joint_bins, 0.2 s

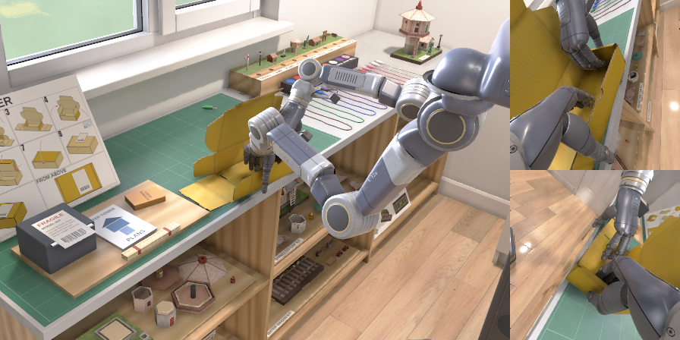R joints 6 56 -31 38 59 -82 -79, 596 -70 790, 1 -5 -100, 1 100 -5, 4, tips 17 41 122, 21 60 124, 4 59 124, -12 59 121, -28 58 109. L joints 10 33 -24 72 33 -73 -36, 566 83 780, -1 2 -100, -67 75 2, 96, tips 15 10 123, 21 -103 125, 3 -102 127, -13 -104 122, -28 -102 103. Torso joints 547. Base. Camera -199 1167 1572, 51 -70 -50, -78 -62 6

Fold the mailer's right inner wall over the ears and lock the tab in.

129 126 129 131 128 128 129 0 127 124 130 128 131 129 128 129 128 128 127 128 128 128 128 123 116 129 150 108 134 164 255 128 128 128 128 128 128 128 127 127 128 128 128 128 128 128 128 128 128 128
